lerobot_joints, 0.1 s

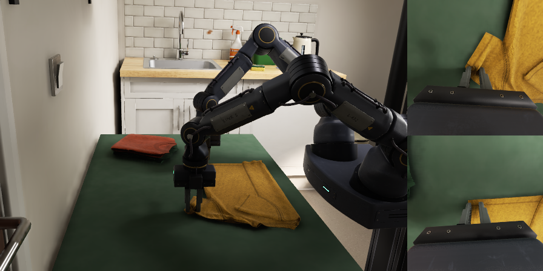R joints 5 48 7 90 -35 48 -65, 522 -208 14, 0 0 -100, -100 2 0, 17. L joints -5 61 7 68 -31 58 -64, 595 108 15, 1 0 -100, -100 2 -1, 19. Torso joints 450. Base. Camera 726 1060 551, -15 -94 -32, -99 14 4
{"right_j1.pos": 5.3, "right_j2.pos": 47.6, "right_j3.pos": 6.7, "right_j4.pos": 89.9, "right_j5.pos": -34.9, "right_j6.pos": 48.2, "right_j7.pos": -64.8, "right_grip.pos": 15, "left_j1.pos": -5.3, "left_j2.pos": 61.5, "left_j3.pos": 7.3, "left_j4.pos": 67.8, "left_j5.pos": -31.3, "left_j6.pos": 57.9, "left_j7.pos": -63.5, "left_grip.pos": 17, "t1.pos": 450.3, "forward.pos": 0.0, "left.pos": 0.0, "turn_left.pos": 0.0}

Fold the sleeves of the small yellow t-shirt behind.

{"right_j1.pos": 5.3, "right_j2.pos": 47.6, "right_j3.pos": 6.5, "right_j4.pos": 90.5, "right_j5.pos": -35.1, "right_j6.pos": 47.5, "right_j7.pos": -64.5, "right_grip.pos": 12, "left_j1.pos": -5.3, "left_j2.pos": 61.7, "left_j3.pos": 7.1, "left_j4.pos": 68.1, "left_j5.pos": -31.4, "left_j6.pos": 57.6, "left_j7.pos": -63.2, "left_grip.pos": 15, "t1.pos": 449.7, "forward.pos": 0.1, "left.pos": 0.0, "turn_left.pos": 0.0}
